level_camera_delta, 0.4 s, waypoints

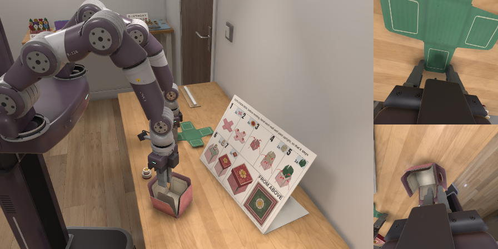R -75 693 742, -1 100 -1, -50 -1 -86, 13. L -72 822 1168, 0 100 0, 29 0 -96, 57. Base. Camera 835, 0 55 84, 100 1 0

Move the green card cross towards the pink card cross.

R500500500500500500500 L493428496500513500494 B500500500
